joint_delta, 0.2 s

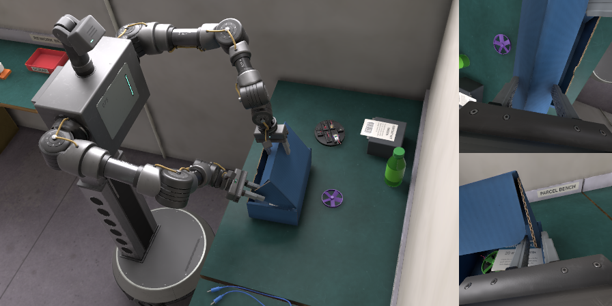R joints 80 3 -130 93 -23 -80 -29, 621 -30 161, 93 7 -36, 8 -100 0, 24. L joints 98 11 -115 77 -64 0 -110, 639 130 220, 22 2 -97, -97 -6 -22, 63. Torso joints 915. Base. Camera 1026 -950 1664, -30 55 -78, 94 33 -13

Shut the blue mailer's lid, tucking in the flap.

R492531534567475453486500 L499502499500503496500499
